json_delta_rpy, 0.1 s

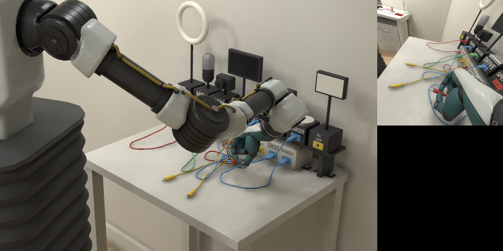R 372 -455 62, -25 26 -93, 72 69 0, 0, tips 18 35 106, 19 54 108, 6 45 62, -10 43 56, -22 41 51. Base. Camera -1012 -816 809, 86 31 -41, 34 -94 1

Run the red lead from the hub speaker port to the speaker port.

{"arm": {"position": {"x": 7.6, "y": -1.9, "z": 5.1}, "rotation": {"roll": 0.0, "pitch": 0.1, "yaw": -3.4}}}
